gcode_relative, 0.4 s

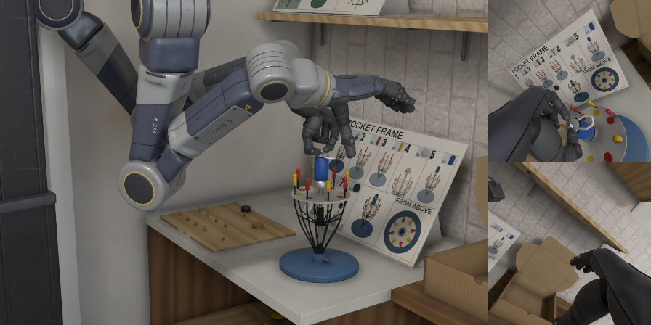R 380 -360 377, 57 -9 -82, 81 -14 58, 96, tips 15 -12 123, 21 106 124, 4 106 125, -13 107 122, -28 104 102. L 532 -82 255, 0 0 -100, -99 -14 0, 8, tips 18 -30 107, 18 -63 108, 6 -44 67, -10 -41 59, -21 -41 54. Base. Camera -487 -1110 597, 60 76 -24, 78 -62 0

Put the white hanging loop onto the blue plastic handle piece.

T2 G91 G1 X0.3 Y-0.4 Z-2.4 A0.0 B0.1 C4.5 S5.2
T2 M100 (thumb) -0.2 1.2 1.1
T2 M100 (index) 0.2 -2.1 1.3
